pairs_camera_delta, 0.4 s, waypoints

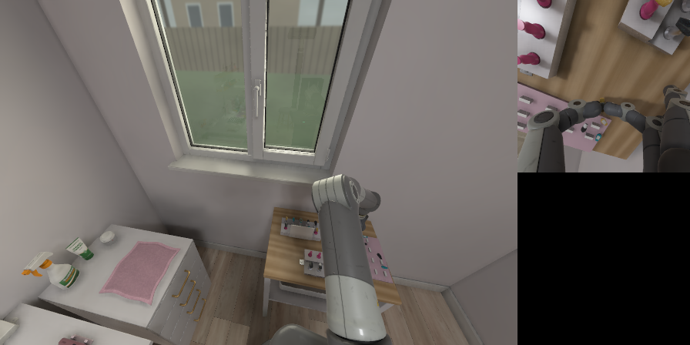R 468 334 926, 0 77 63, -18 -62 76, 3, tips 0 -16 157, 30 107 171, 0 10 161, -30 107 171. Base. Camera 892, 0 -79 -62

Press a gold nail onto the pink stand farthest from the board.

position x=-20 y=+7 z=-70 rotation rx=-0.2 ry=+11.9 rz=+9.7 grip=-3 thumb thumb_x=+0 thumb_y=+2 thumb_z=-1 index index_x=+0 index_y=-7 index_z=+3 middle middle_x=+0 middle_y=-6 middle_z=-3 ring ring_x=+0 ring_y=+4 ring_z=-3 | base forward=+0 left=+0 turn_left=+0.0
